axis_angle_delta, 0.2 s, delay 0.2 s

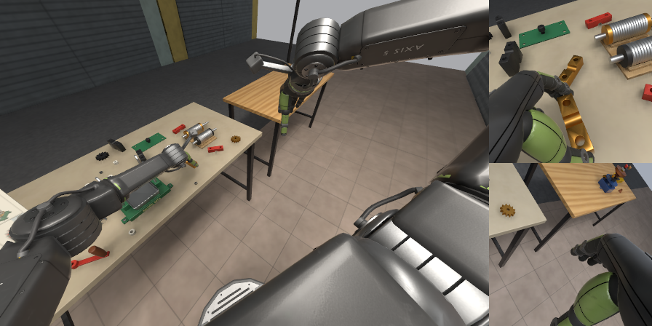R 413 -338 1151, 0 0 -100, 82 -57 0, 96, tips 15 -12 123, 21 106 124, 4 106 125, -13 107 122, -28 104 102. L 672 -58 874, 19 -38 -90, -89 -45 0, 77, tips 15 -3 125, 23 -95 126, 6 -95 125, -10 -42 56, -22 -42 51. Base. Head -28 47. Camera 95 -41 1417, 60 -32 -73, -47 -88 0

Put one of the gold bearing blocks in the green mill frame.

right position: 0.0 0.1 0.0; thumb: 0.0 0.0 0.0; index: 0.0 0.0 0.0
left position: -0.3 3.8 9.8; rotation: -0.28 -0.58 -0.76 0.7; gripper: 6.2; thumb: 0.4 -5.0 -1.0; index: 0.0 2.6 0.0; middle: 0.0 2.7 -0.4; ring: 0.0 0.0 0.0; little: 0.0 0.0 0.0
base: 0.0 0.0 0.0
